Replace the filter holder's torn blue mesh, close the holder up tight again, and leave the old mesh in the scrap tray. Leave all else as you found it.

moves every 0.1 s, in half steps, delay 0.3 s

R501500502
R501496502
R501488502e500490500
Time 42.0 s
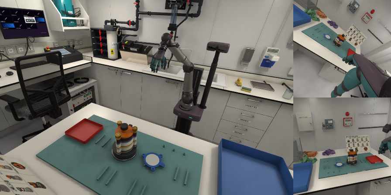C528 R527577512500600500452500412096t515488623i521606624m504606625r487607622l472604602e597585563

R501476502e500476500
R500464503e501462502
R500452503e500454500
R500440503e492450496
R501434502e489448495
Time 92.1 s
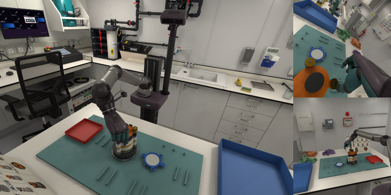C528 R479619370500600500571500430034t505510624i515574625m506544574r490540566l478539560e452576475

R473500536t512498501e472500528
R462500523t509492502e478506517
R458502507t505488502e484514504
R462502489t499486502
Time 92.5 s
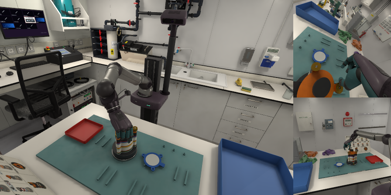C528 R482618374500600499572500430014t509530622i515574625m506544574r490540566l478539560e450572479

R474502476t495488502
R492502467t492494501
R513500465t492501500
R528500472t494505500
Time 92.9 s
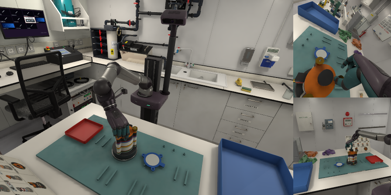C528 R477618376500600500571500430024t524520624i515574625m506544574r490540566l478539560e448573481

R539498483t497508499
R545498500t502509500
R544498515t506509500
R534500534t508505500
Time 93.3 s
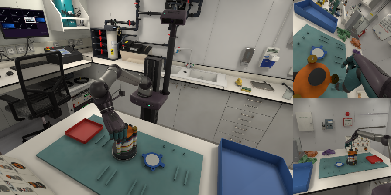C528 R476619371500600500571500430033t511511625i515574625m506544574r490540566l478539560e451576476

R515500546t506502500
R493498550t502499500
R478498544t500497500
R466498534
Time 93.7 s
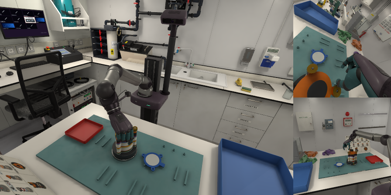C528 R483619371500600500571500430023t514521624i515574625m506544574r490540566l478539560e452574476

R458498520
R456498504
R460498491
R473500491
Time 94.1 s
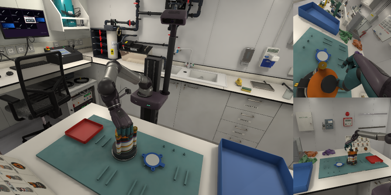C528 R481619378500600499571500430024t515520624i515574625m506544574r490540566l478539560e448571483

hold
hold
hold
R499498503
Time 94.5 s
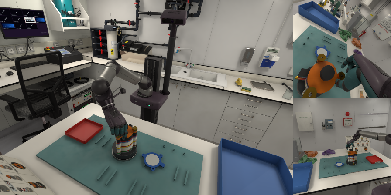C528 R474619378500600499571500430025t515519624i515574625m506544574r490540566l478539560e447572483

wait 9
R503498484
R505498468
R512500459
R519500461
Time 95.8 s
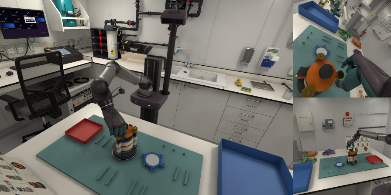C528 R474619378500600499571500430025t515519624i515574625m506544574r490540566l478539560e447573483

R530498472t501504500
R540498483500500500500t503506500e521512475
R545498500
R545500517t506504501
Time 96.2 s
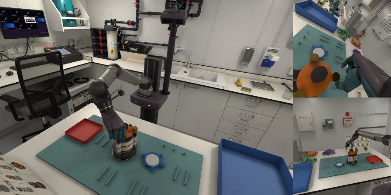C528 R474619372500600500571500430029t513515624i515574625m506544574r490540566l478539560e450575477

R532500535t506500501
R513498546t503499500
R493498550t499498500
R479498546
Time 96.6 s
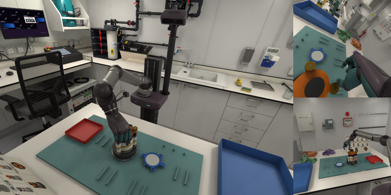C528 R481619370500600500571500430022t514522624i515574625m506544574r490540566l478539560e453576475

R466498534
R459498522t499499500
R458498503
R462498489
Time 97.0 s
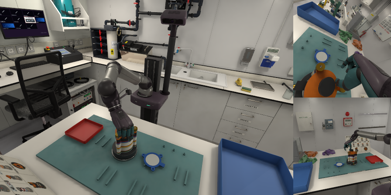C528 R482619377500600500571500430024t516520625i515574625m506544574r490540566l478539560e449572482

R477500472
R492498460
R508500459
R519498461
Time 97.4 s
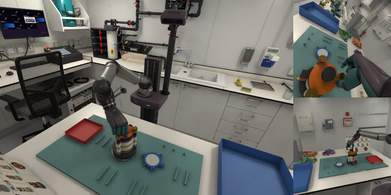C528 R475619379500600500571500430025t515519625i515574625m506544574r490540566l478539560e446572484

R532498471
R541498484t503504500
R546498502t505505500
R545498517
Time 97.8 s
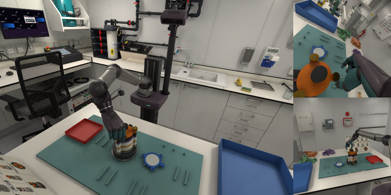C528 R474619372500600500571500430028t513516625i515574625m506544574r490540566l478539560e450576477

R534500534t507501500
R515498546t503499500e474482538
R493498550t500498500
R477498547t498498500
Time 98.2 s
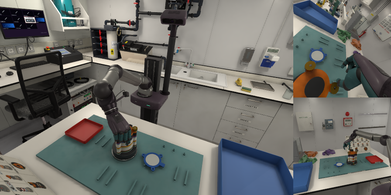C528 R481619370500600500571500430022t514522624i515574625m506544574r490540566l478539560e453575475

R466498534t498498500
R459498522
R458498503
R462498489
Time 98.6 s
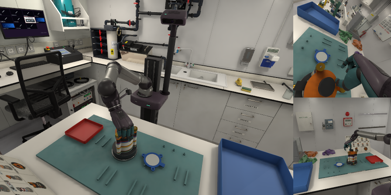C528 R482619377500600500571500430023t517520624i515574625m506544574r490540566l478539560e449572482

R477500472
R492500462
R508500459
R519498461
